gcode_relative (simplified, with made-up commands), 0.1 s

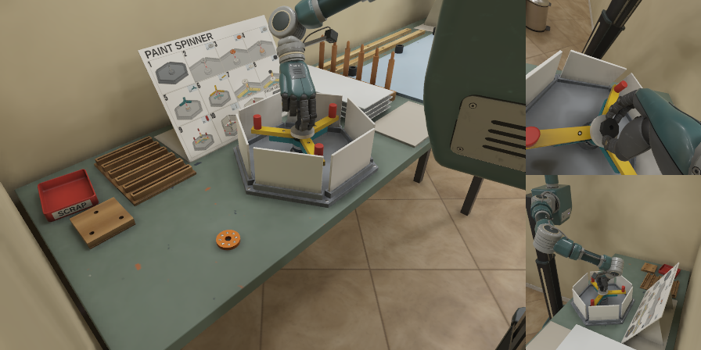R 441 -303 102, 0 1 -100, -70 71 1, 26, tips 14 26 123, 25 67 126, 7 69 125, -10 43 56, -22 42 51. Base. Camera 58 377 529, 48 -64 -60, -82 -57 -5

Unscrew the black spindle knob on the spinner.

G91 G1 X0.0 Y0.0 Z0.0 A0.0 B0.0 C11.2 S11.4
